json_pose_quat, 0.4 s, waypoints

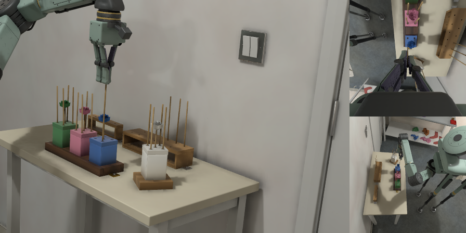R 552 -101 269, 0 1 -100, 100 2 0, 2. Base. Camera -317 -1263 520, 68 69 -23, 72 -68 8
{"arm": {"position": [0.552, -0.101, 0.269], "rotation": [0.005, -0.702, -0.712, -0.004], "gripper": 0.002}, "base": [0.000, 0.000, 0.000]}

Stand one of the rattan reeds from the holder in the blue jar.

{"arm": {"position": [0.553, -0.101, 0.263], "rotation": [0.005, -0.701, -0.713, -0.004], "gripper": 0.000}}
